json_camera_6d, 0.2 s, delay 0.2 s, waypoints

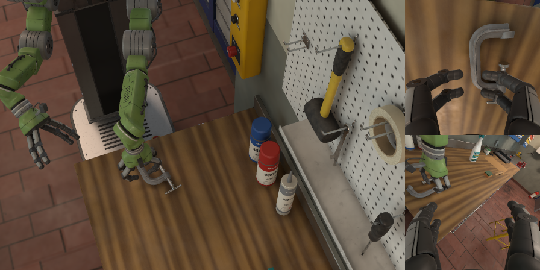R -439 46 1863, 64 76 12, -43 48 -77, 126, tips 18 -74 147, 18 74 147, -18 74 147, -18 -74 147. L -200 121 2007, 6 55 84, 91 -37 17, 30, tips 18 23 130, 18 -23 130, -18 -23 131, -18 23 130. Camera 1818, -2 -52 -86
{"right": {"position": [-0.439, 0.046, 1.863], "rotation": [0.641, -0.439, -0.630, -0.428, 0.477, -0.768], "gripper": 0.126, "thumb": [0.018, -0.074, 0.147], "index": [0.018, 0.074, 0.147], "middle": [-0.018, 0.074, 0.147], "ring": [-0.018, -0.074, 0.147]}, "left": {"position": [-0.200, 0.121, 2.007], "rotation": [-0.400, -0.753, 0.523, 0.915, -0.366, 0.172], "gripper": 0.030, "thumb": [0.018, 0.023, 0.130], "index": [0.018, -0.023, 0.130], "middle": [-0.018, -0.023, 0.131], "ring": [-0.018, 0.023, 0.130]}}

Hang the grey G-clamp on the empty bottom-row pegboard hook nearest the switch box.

{"right": {"position": [-0.439, 0.046, 1.862], "rotation": [0.641, -0.439, -0.629, -0.427, 0.476, -0.768], "gripper": 0.126, "thumb": [0.018, -0.074, 0.147], "index": [0.018, 0.074, 0.147], "middle": [-0.018, 0.074, 0.147], "ring": [-0.018, -0.074, 0.147]}, "left": {"position": [-0.193, 0.124, 2.022], "rotation": [-0.447, -0.730, 0.518, 0.893, -0.402, 0.204], "gripper": 0.031, "thumb": [0.018, 0.023, 0.131], "index": [0.018, -0.024, 0.130], "middle": [-0.018, -0.023, 0.131], "ring": [-0.018, 0.023, 0.131]}}
